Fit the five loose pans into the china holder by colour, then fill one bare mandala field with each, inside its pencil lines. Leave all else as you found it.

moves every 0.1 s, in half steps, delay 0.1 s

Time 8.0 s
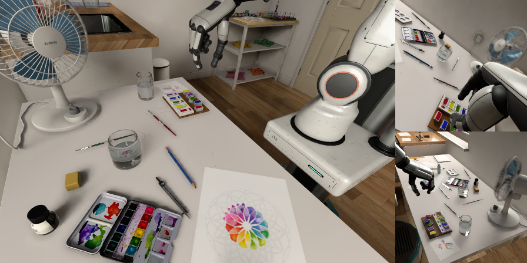C539 R509565419500600500411500454020t521537677i522595678m509562606r486557594l470555585e610468376

R500540500e501542499
R501542499e501542499
R501540499e503542497
R500538500e501542499
R500542500e500542500
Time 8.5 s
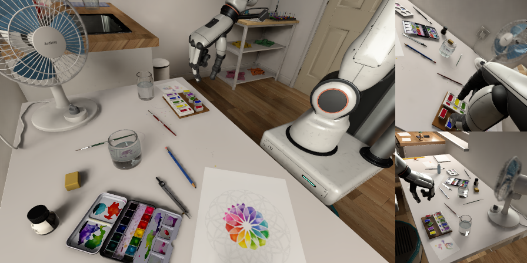C539 R509576419500600500411500454020t521537677i522595678m509562606r486557594l470555585e610480375

R500544500e500542500
R500540500e501542499
R500540500e501542499
R500540500e501542499
R500540500e501542499
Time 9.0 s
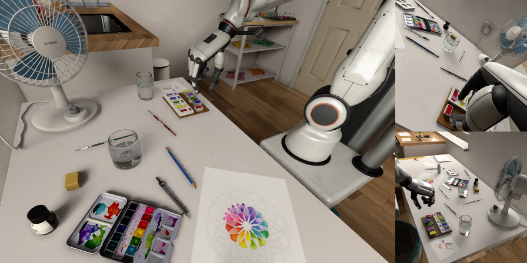C539 R509588419500600500411500454020t521537677i522595678m509562606r486557594l470555585e610491376

R500540500e501542499
R500536500e503542497
R499528499e504540496
R500518497e503526497
R501508499e501510499
